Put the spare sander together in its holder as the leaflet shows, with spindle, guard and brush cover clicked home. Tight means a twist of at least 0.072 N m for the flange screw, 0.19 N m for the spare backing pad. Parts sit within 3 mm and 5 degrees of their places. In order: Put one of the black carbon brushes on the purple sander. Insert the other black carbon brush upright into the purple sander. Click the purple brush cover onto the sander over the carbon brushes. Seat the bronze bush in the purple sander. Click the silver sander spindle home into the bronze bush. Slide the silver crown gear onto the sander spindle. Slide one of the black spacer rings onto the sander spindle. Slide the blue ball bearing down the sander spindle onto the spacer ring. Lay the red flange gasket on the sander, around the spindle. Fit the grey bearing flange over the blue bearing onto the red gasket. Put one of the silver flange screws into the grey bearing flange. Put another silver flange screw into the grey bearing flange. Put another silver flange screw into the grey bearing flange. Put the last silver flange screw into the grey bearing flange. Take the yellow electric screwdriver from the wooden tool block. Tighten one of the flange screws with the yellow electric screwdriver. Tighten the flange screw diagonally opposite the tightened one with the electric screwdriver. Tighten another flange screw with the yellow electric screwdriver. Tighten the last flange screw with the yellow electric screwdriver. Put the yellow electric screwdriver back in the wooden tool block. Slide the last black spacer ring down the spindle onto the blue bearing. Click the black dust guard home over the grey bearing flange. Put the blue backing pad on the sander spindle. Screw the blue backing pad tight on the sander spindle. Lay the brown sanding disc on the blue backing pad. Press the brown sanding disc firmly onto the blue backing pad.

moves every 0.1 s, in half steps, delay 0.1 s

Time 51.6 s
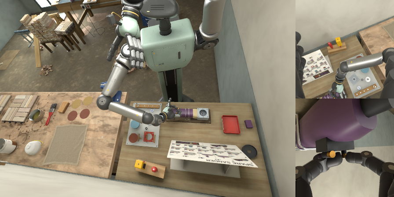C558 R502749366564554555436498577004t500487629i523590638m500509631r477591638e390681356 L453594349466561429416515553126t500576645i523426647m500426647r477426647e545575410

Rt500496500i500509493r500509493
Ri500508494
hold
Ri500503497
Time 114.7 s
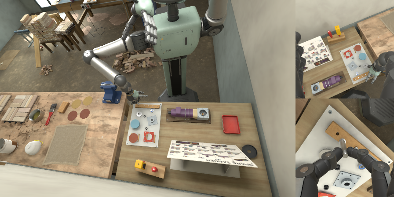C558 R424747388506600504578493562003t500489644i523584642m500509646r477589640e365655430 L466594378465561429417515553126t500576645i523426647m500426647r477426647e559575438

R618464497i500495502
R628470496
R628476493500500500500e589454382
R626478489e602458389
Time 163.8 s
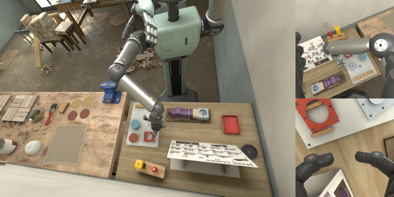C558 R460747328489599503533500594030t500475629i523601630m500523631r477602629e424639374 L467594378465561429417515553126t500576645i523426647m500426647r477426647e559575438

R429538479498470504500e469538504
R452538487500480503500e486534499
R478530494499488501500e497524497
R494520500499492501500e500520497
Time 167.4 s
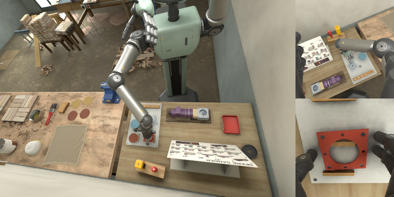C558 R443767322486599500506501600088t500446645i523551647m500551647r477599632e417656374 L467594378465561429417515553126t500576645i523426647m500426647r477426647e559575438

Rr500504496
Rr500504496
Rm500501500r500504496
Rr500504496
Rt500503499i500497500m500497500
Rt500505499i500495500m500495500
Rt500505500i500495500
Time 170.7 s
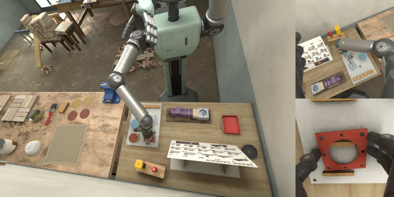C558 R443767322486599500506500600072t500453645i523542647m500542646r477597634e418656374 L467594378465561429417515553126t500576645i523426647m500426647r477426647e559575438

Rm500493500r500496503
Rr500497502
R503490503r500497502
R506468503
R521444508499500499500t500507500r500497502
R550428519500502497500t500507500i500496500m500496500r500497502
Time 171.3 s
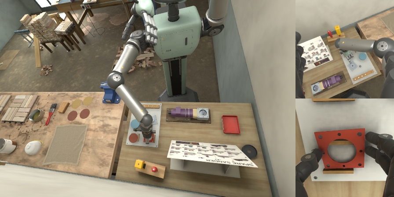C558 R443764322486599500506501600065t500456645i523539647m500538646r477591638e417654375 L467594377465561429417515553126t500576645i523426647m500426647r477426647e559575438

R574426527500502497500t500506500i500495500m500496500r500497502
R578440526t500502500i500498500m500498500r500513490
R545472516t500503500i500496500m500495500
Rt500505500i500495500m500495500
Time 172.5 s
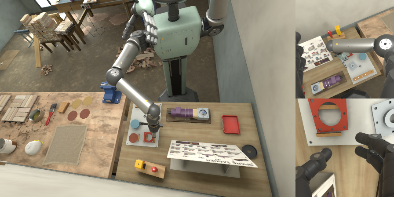C558 R458749327488599500507501600035t500471645i523525647m500523647r477602630e419647374 L467594378465561429417515553126t500576645i523426647m500426647r477426647e559575438

Rt500505500i500495500m500495500
Rt500505500i500495500m500495500
Rt500505500i500495500m500495500
Rt500505500i500495500m500495500
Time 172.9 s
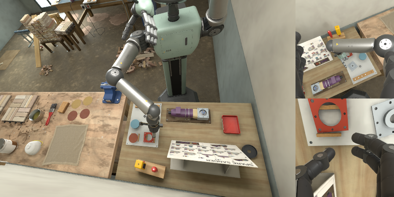C558 R458749327488599500507501600026t500475645i523520647m500518647r477602630e419647374 L466594378465561429417515553126t500576645i523426647m500426647r477426647e559575438

Rt500505500i500495500m500495500
Rt500505500i500495500m500495500
Rt500505500i500495500m500495500
Rt500505500i500495500m500495500
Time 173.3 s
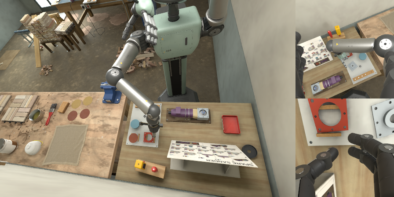C558 R458749327488599500507501600013t500481645i523513647m500512647r477602630e419647374 L467594378465561429417515553126t500576645i523426647m500426647r477426647e559575438

Rt500505500i500495500m500495500
Rt500505500i500494500m500495500
Rt500505500i500495500m500496500
R499498501t500499500i500505500m500506500
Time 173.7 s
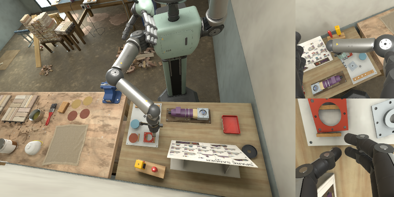C558 R458749327488599500507501600003t500486645i523508647m500507647r477602630e419647374 L467594378465561429417515553126t500576645i523426647m500426647r477426647e559575438

R493496498t500494500i500510500m500510500
R486498497t500490500i500513500m500514500
R478502494501500501500t500488500i500513500m500513500
R471508492t500488500i500513500m500513500
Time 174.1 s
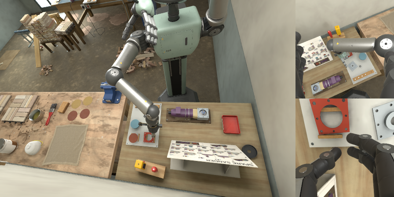C558 R456749326488599500507501600012t500484645i523514647m500514647r477602630e418647375 L467594378465561429417515553126t500576645i523426647m500426647r477426647e559575438

R466514490501498501500t500488500i500513500m500513500
R462518489501498504500t500487500i500513500m500513500
R464520487t500487500i500512500m500512500
R471522489501500501500t500487500i500512500m500512500
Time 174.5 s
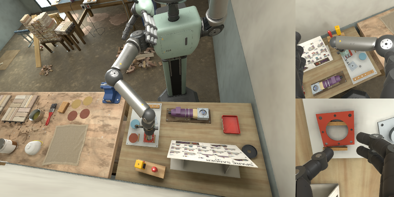C558 R448752324486599502506499600040t500471645i523528647m500529647r477602630e417649375 L467594378465561429417515553126t500576645i523426647m500426647r477426647e559575438

R476524492501500501500t500487500i500512500m500512500
R482522495500498503500t500487500i500512500m500512500
R490518498500498503500t500487500i500512500m500512500
R496516501t500489500i500510500m500510500
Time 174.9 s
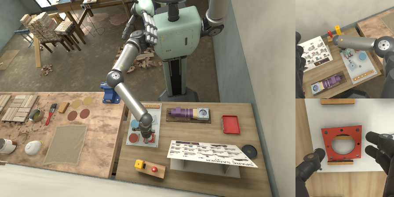C558 R443757321485599503506498600064t500459645i523540647m500541647r477602630e418652374 L467594378465561429417515553126t500576645i523426647m500426647r477426647e559575438

R499514501
R500510500
hold
hold
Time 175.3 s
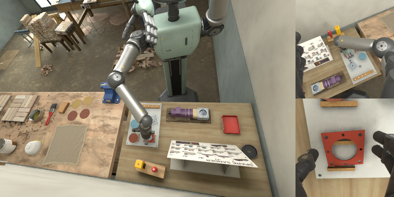C558 R441761321485599503505498600087t500447645i523552647m500552647r477602630e418654374 L467594378465561429417515553126t500576645i523426647m500426647r477426647e559575438

hold
hold
R501506504
R501514504501500501500
R500520503
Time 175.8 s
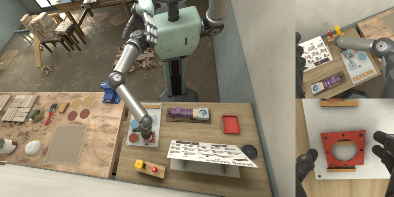C558 R441763321485599503505498600088t500446645i523552647m500552647r477602630e418655374 L467594378465561429417515553126t500576645i523426647m500426647r477426647e559575438

R501518501
R503514503
R503508503
hold
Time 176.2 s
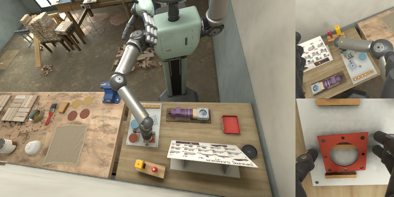C558 R441766321484599503505497600088t500446645i523552647m500552647r477602630e420657373 L467594378465561429417515553126t500576645i523426647m500426647r477426647e559575438

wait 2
R501500501t500500499
Rt500503500m500499500
Rt500506500i500496500m500496500
Rt500505500
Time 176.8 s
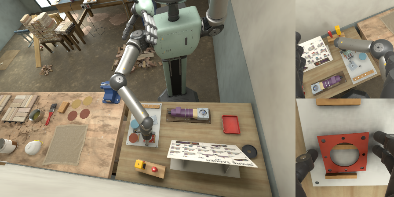C558 R441767321484599503505498600087t500447645i523552647m500552647r477602630e420658373 L467594378465561429417515553126t500576645i523426647m500426647r477426647e559575438

R501500504m500496500
Ri500496500m500496500
Ri500496500m500496500
Rt500504500m500496500
Ri500496500m500496500
Rt500505500i500496499m500495499
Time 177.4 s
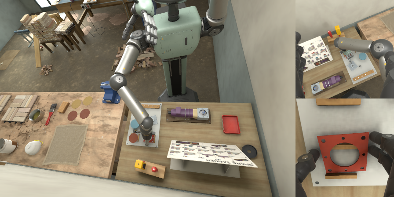C558 R441767321484599503505498600077t500450645i523545647m500545647r477602630e420658373 L467594378465561429417515553126t500576645i523426647m500426647r477426647e559575438

Ri500496500m500495500
Rt500505500i500495500m500495500
Rt500501500i500495500m500501500
Rt500502500i500499500m500499500
Rt500506501i500498500m500496500r500499501
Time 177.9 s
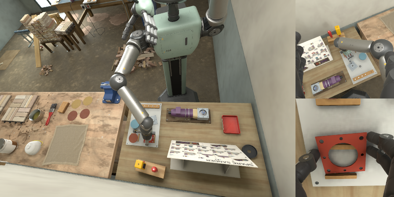C558 R441767321484599503505498600074t500450645i523541647m500542647r477602630e420658373 L467594378465561429417515553126t500576645i523426647m500426647r477426647e559575438

Rt500508501i500497500m500495500r500495504
Rt500508500i500496499r500493506
Rr500493506
Rr500494505
Ri500496500m500495500
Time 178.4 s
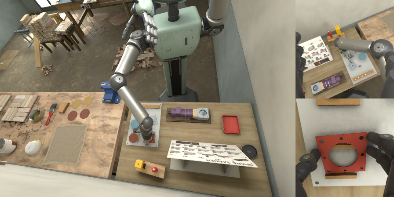C558 R441767321484599503505498600072t500452645i523541646m500541647r477596635e420658373 L467594378465561429417515553126t500576645i523426647m500426647r477426647e559575438

Rr500497502
R503498503
R503496503
R501494501r500498501
R501492501r500496502
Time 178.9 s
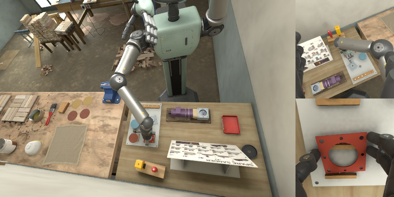C558 R441767321484599503505498600072t500452645i523541647m500541647r477592638e420658373 L467594378465561429417515553126t500576645i523426647m500426647r477426647e559575438

R501488501
R503484503r500495503
Rt500507500i500495500m500494499r500495503
R501494501t500506500i500495500m500495499r500495503
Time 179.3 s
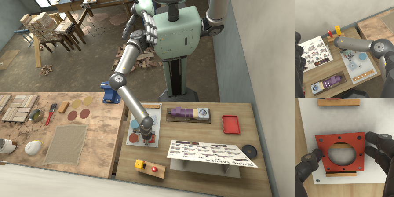C558 R441765321484599503505498600065t500456645i523538646m500538647r477587640e420657373 L467594378465561429417515553126t500576645i523426647m500426647r477426647e559575438

Rt500506500i500495500m500495500
Rt500502500i500498500m500498500r500518487
Rt500504500i500496500m500496500
Rt500505500i500495500m500495500
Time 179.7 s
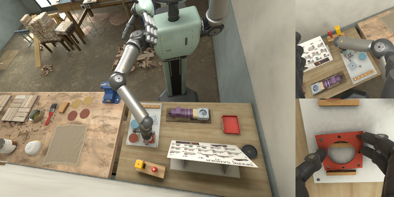C558 R441764321484599503505498600054t500462645i523534647m500533646r477586641e420656373 L467594378465561429417515553126t500576645i523426647m500426647r477426647e559575438

hold
Rt500505500i500495500m500496500
Rt500505500i500495500m500496500
Rt500505500i500495500m500496500
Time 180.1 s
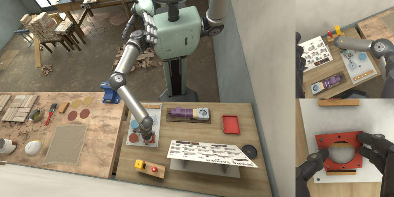C558 R441764321484599503505498600045t500466645i523529647m500528646r477602630e420656373 L467594378465561429417515553126t500576645i523426647m500426647r477426647e559575438

Rt500505500i500495500m500496500
Rt500505500i500495500m500496500
Rt500505500i500495500m500496500
Rt500505500i500495500m500496500
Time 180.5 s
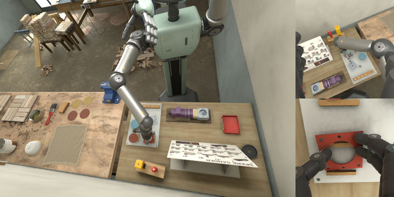C558 R441764321484599503505498600036t500471645i523523647m500524646r477602630e420656373 L467594378465561429417515553126t500576645i523426647m500426647r477426647e559575438

Rt500505500i500495500m500496500
Rt500505500i500495500m500496500
Rt500505500i500495500m500496500
Rt500505500i500495500m500496500
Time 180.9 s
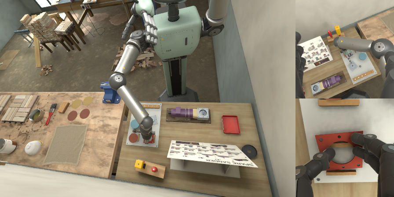C558 R441764321484599503505498600026t500476645i523518647m500520646r477602629e420656373 L467594378465561429417515553126t500576645i523426647m500426647r477426647e559575438

Rt500504500i500495500m500496500
Rt500504500i500495500m500496500
Rt500504500i500495500m500496500
Rt500504500i500495500m500496500
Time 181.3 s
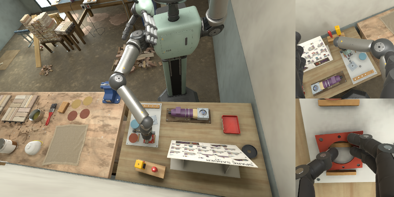C558 R441764321484599503505498600017t500481645i523512647m500515646r477602629e420656373 L467594378465561429417515553126t500576645i523426647m500426647r477426647e559575438

Rt500504500i500495500m500496500
Rt500504500i500495500m500496500
Rt500504500i500496500m500496500
Rt500504500m500496500
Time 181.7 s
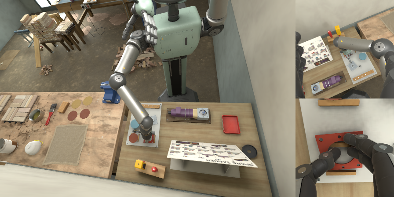C558 R441764321484599503505498600008t500485645i523507647m500511646r477602629e420656373 L467594378465561429417515553126t500576645i523426647m500426647r477426647e559575438

Rt500499500i500507500m500503500
R501496501t500495500i500512500m500508500
R500496500499500499500t500491500i500515500m500512500
R500496500t500489500i500514500m500513500
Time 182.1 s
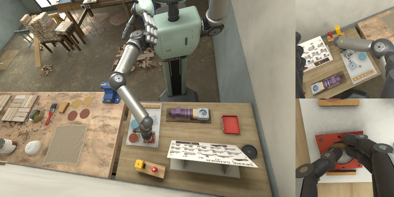C558 R441764321484599503505498600005t500487645i523507647m500509646r477602629e420656373 L467594378465561429417515553126t500576645i523426647m500426647r477426647e559575438

R499496501500498497500t500487500i500513500m500512500
R500494500500498497500t500487500i500512500m500512500
Rt500487500i500512500m500512500
R500496500499500499500t500487500i500512500m500512500
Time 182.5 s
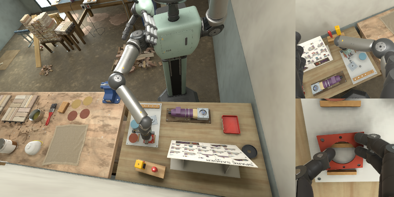C558 R441764320486599503504498600034t500474645i523525647m500525646r477602629e419656374 L467594378465561429417515553126t500576645i523426647m500426647r477426647e559575438

R500496500t500487500i500512500m500512500
R500496500499498499500t500487500i500513500m500512500
R500496500499498499500t500487500i500513500m500513500
R500496500499500499500t500488500i500511500m500512500
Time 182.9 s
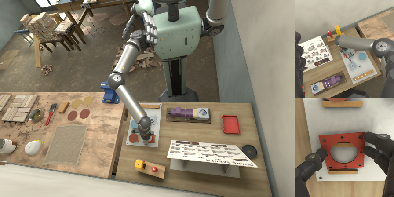C558 R441763320487599502504498600061t500460645i523539647m500539646r477602629e418656374 L467594378465561429417515553126t500576645i523426647m500426647r477426647e559575438

Rm500508500
hold
hold
hold
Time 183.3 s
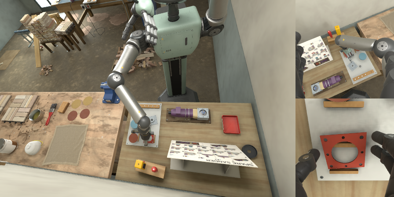C558 R440763319488599502504499600083t500449645i523549647m500550646r477602629e417656374 L467594378465561429417515553126t500576645i523426647m500426647r477426647e559575438

R501506504i500501500
R500514503500498497500
R500514503
R501510501500500500500
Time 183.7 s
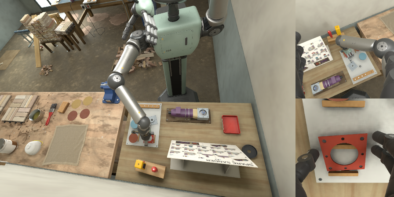C558 R440765319489599502503499600084t500449645i523550647m500550646r477602629e417657374 L467594378465561429417515553126t500576645i523426647m500426647r477426647e559575438

R503506503
hold
hold
hold
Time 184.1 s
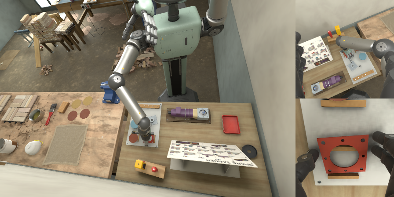C558 R440767319489599502503498600084t500448645i523550647m500550646r477602629e417658374 L467594378465561429417515553126t500576645i523426647m500426647r477426647e559575438

Rt500502500i500499500m500498500
Rt500505500i500496500m500495500
hold
Ri500496500m500495500
Rt500503500i500496500m500495500
Ri500496500m500495500
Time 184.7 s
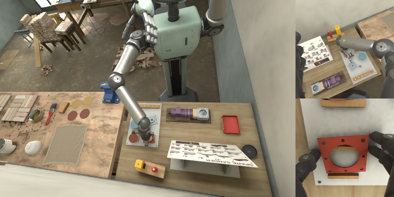C558 R440767319489599502503499600076t500452645i523547647m500546646r477602629e417658374 L467594378465561429417515553126t500576645i523426647m500426647r477426647e559575438

Rt500502500i500496500m500495500
Rt500498500i500495500m500501500
Rm500501500
Rt500503500i500499500m500498500r500500501
Rt500508500i500498500m500495500r500495504
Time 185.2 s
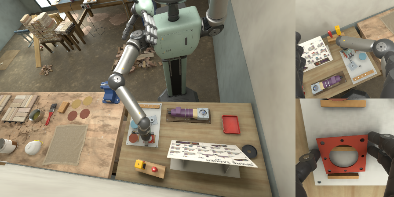C558 R440767320489599502503498600075t500451645i523543647m500544646r477602629e417658374 L467594378465561429417515553126t500576645i523426647m500426647r477426647e559575438

Rr500494505
Ri500497500m500495500r500492507
Ri500496500r500496503
Rr500498501
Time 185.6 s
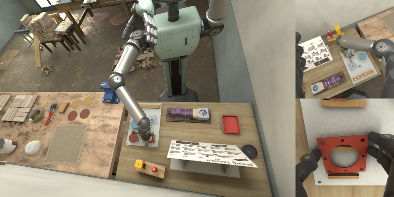C558 R440767319489599502503499600072t500453645i523543647m500543647r477594636e417658374 L467594378465561429417515553126t500576645i523426647m500426647r477426647e559575438

Rr500498501
Rr500497502
Rr500495503
R501498501499500496500
R500498503500500492500
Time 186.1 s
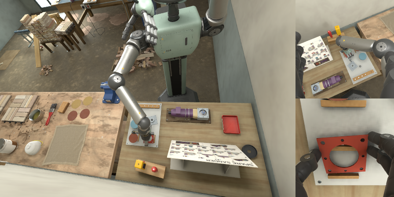C558 R440767319489599502503499600072t500453645i523543647m500542647r477590639e417658374 L467594378465561429417515553126t500576645i523426647m500426647r477426647e559575438

R498498504502500490500r500496502
R499498501500500489500
R499500501500500489500r500496502
R500500503500500492500
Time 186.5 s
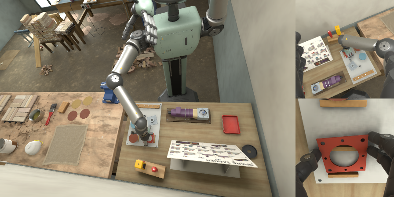C558 R440767319495600502503498600072t500453645i523543647m500543647r477586641e414658376 L467594378465561429417515553126t500576645i523426647m500426647r477426647e559575438

R500498503500500494500
hold
hold
R503496503
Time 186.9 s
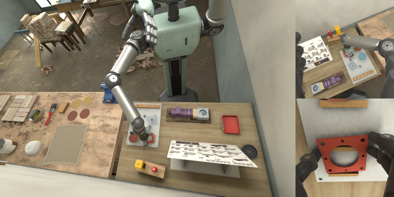C558 R440767319500600502503498600072t500453645i523543647m500543647r477583643e411658377 L467594378465561429417515553126t500576645i523426647m500426647r477426647e559575438

R503494503
R503492503
R506490503
R510492502
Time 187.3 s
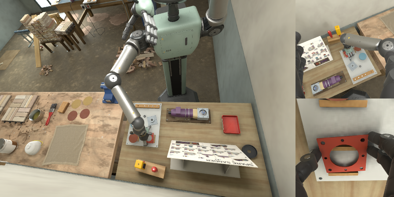C558 R440766319500600502503498600072t500453645i523543647m500543647r477583643e411658377 L467594378465561429417515553126t500576645i523426647m500426647r477426647e559575438

R514496501
R513502502t500506500i500495500m500495500
R508506503t500506500i500495500m500494500
R506506503i500495499
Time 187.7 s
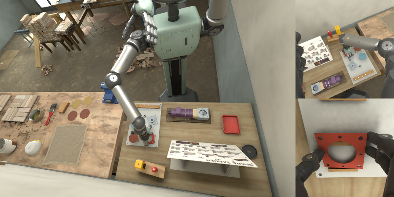C558 R442765319500600502503498600065t500457645i523540647m500540647r477583643e412658376 L467594378465561429417515553126t500576645i523426647m500426647r477426647e559575438

R503504503t500506499i500495499m500495499r500499500
Rt500506499i500495499m500495499
Ri500496500m500495500
Rt500506500i500496500m500496500
